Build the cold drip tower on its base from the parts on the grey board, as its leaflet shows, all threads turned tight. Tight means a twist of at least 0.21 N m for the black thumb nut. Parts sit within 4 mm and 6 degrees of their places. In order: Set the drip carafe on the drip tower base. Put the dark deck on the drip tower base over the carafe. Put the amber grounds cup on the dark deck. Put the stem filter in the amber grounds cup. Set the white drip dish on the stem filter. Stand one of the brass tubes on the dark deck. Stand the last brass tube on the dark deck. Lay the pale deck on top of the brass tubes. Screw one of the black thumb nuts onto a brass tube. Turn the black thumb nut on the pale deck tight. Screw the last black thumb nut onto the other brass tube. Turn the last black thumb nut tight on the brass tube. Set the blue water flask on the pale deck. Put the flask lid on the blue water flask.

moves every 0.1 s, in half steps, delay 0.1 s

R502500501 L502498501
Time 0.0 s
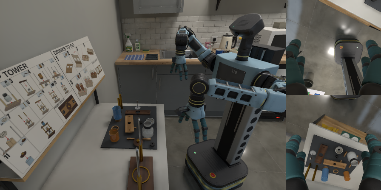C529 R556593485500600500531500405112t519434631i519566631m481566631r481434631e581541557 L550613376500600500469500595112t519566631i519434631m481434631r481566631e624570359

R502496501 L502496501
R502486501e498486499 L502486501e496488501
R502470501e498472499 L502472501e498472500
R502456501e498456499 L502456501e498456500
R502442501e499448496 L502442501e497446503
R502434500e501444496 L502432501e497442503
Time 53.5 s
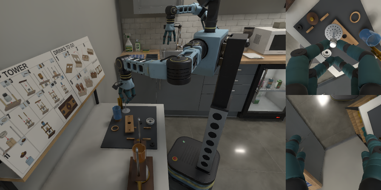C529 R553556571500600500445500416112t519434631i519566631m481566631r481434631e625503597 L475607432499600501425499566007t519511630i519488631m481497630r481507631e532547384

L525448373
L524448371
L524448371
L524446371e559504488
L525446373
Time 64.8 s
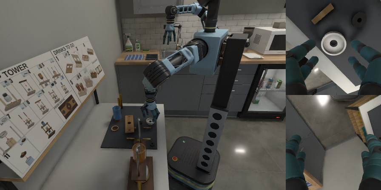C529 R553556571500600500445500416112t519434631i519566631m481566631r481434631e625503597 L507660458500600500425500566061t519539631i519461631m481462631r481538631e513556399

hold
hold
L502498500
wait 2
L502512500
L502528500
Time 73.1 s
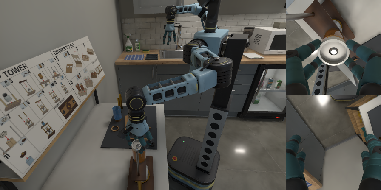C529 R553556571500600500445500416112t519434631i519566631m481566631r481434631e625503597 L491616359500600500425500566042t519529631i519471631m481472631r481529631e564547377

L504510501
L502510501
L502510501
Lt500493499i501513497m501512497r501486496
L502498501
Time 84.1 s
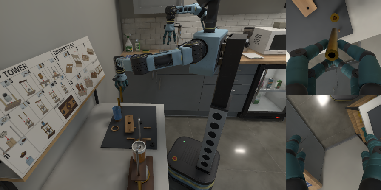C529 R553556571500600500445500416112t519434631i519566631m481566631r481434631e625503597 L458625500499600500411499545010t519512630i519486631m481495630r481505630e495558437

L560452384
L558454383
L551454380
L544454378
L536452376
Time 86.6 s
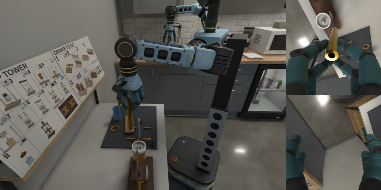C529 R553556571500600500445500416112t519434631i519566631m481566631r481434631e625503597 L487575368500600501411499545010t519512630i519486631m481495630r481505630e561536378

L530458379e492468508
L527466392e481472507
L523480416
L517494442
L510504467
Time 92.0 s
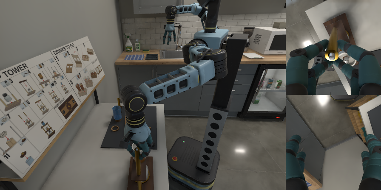C529 R553556571500600500445500416112t519434631i519566631m481566631r481434631e625503597 L493607343504600498411504545010t519512630i519486631m481495630r481505630e559540377

L502512501
L502512501
L502512501
hold
hold
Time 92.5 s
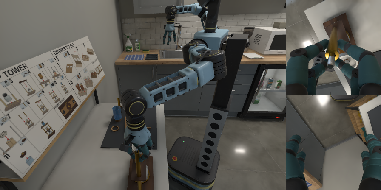C529 R553556571500600500445500416112t519434631i519566631m481566631r481434631e625503597 L492611343504600498411504545010t519513630i519486631m481495630r481505630e558541377

L504500499
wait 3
L502500501t500491496i500516493m500513493r500487493
Lt500501500i500499500m500499500r500499500
Lt500502500i500498500m500498500r500502500
Lt500504500i500496500m500496500r500504500
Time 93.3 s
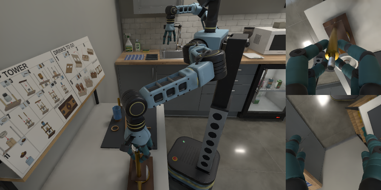C529 R553556571500600500445500416112t519434631i519566631m481566631r481434631e625503597 L493611343504600498411504545013t519514631i519485631m481493630r481506630e558541377

Lt500510500i500490500m500486500r500514500
Lt500512500i500490499m500486500r500514500
Lt500506501i500495500m500488501r500513501
Lm500493501
Lt500498500
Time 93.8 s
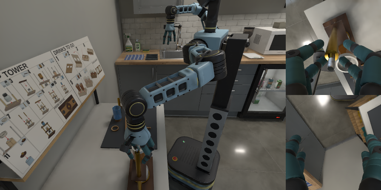C529 R553556571500600500445500416112t519434631i519566631m481566631r481434631e625503597 L493611343504600498411504545033t519525631i519476631m481480631r481520631e558541377

Lm500498500
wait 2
L506486507
L513466519
L527452545
L543448574e569474504
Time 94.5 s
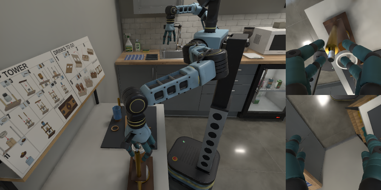C529 R553556570500600500445500416112t519434631i519566631m481566631r481434631e625503597 L493608345504600498411504545030t519523631i519477631m481477631r481523631e559540377

L557454599e584476508
L565462614e588476514
L560472611e578480516
L546482598
L535488586504500499500e540494511
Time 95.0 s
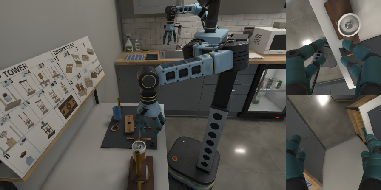C529 R553556571500600500445500416112t519434631i519566631m481566631r481434631e625503597 L504600366503600496411504545030t519523631i519477631m481477631r481523631e576534379

L528494580e535560500
L515500593e519582493
L501510613e500570490
L481522624502500500500e466532488
L463534626e438512484
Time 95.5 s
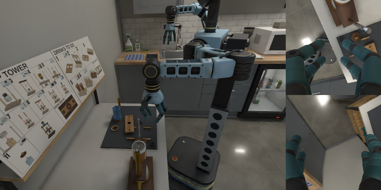C529 R553556570500600500445500416112t519434631i519566631m481566631r481434631e625503597 L508600386503600497411504545030t519523631i519477631m481477631r481523631e582543380

Re500500500 L450542623502500501500e414510484
L445544620e396510488
L443546619e387510493
L443546619e379512501
L443546619e373514510
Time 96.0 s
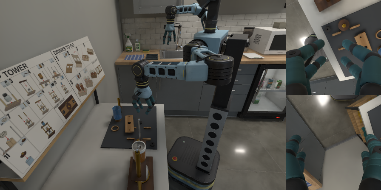C529 R553556571500600500445500416112t519434631i519566631m481566631r481434631e625504596 L496609411503600498411504545030t519523631i519477631m481477631r481523631e564545377

L443546621503500503500
L443546619
L443546619
L443546619503500503500
L443546619
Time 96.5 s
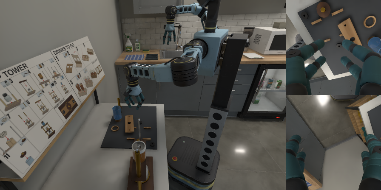C529 R553556571500600500445500416112t519434631i519566631m481566631r481434631e625503597 L483619436502600498411503545030t519523631i519477631m481477631r481523631e537547382

L443546619
L441546619
L441542619
L441536621
L440528624e422514612
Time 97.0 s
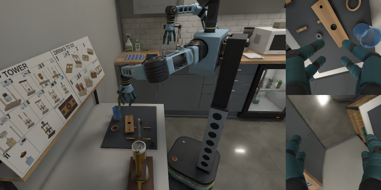C529 R553556571500600500445500416112t519434631i519566631m481566631r481434631e625503597 L470629461502600499411503545030t519523631i519477631m481477631r481523631e512551399

L440518624501500506500e432514617
L437506622
L438498618
L448492601503500503500
L462492579
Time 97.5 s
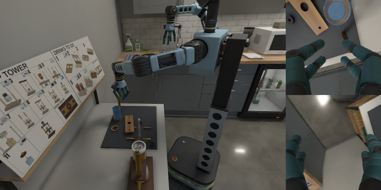C529 R553556571500600500445500416112t519434631i519566631m481566631r481434631e625503596 L456632486501600499411502545030t519523631i519477631m481477631r481523631e498555423

L477492549
hold
hold
hold
hold
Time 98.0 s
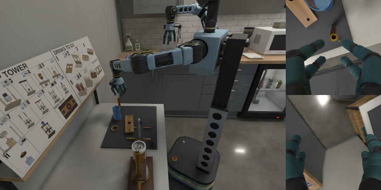C529 R553556571500600500445500416112t519434631i519566631m481566631r481434631e625503596 L452631494500600500411500545030t519523631i519477631m481477631r481523631e495556434

hold
hold
hold
L501500498
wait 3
L502516500
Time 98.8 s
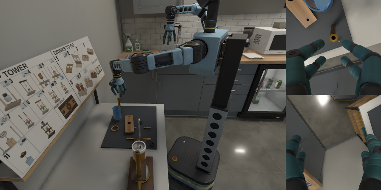C529 R553556571500600500445500416112t519434631i519566631m481566631r481434631e625504597 L452631494500600500411500545030t519523631i519477631m481477631r481523631e495556434

L502532500
L502548500
L502552500
L504552499
L504550499
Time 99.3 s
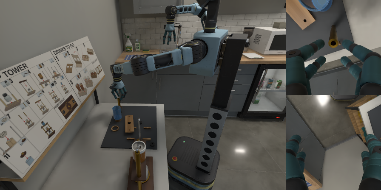C529 R553556571500600500445500416112t519434631i519566631m481566631r481434631e625504597 L452639494500600500411500545030t519523631i519477631m481477631r481523631e496559436

L503542497
L502530500
L502516500
hold
hold
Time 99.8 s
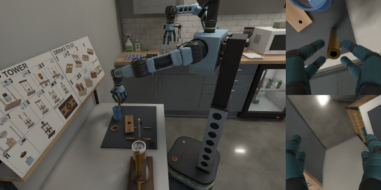C529 R553556571500600500445500416112t519434631i519566631m481566631r481434631e625504596 L452647494500600500411500545030t519523631i519477631m481477631r481523631e496563438

hold
Lt500496500i500505500m500505500r500495500
hold
Lt500496500i500505500m500505500r500495500
Lt500496500i500505500m500505500r500495500
Lt500496500i500505500m500505500r500495500
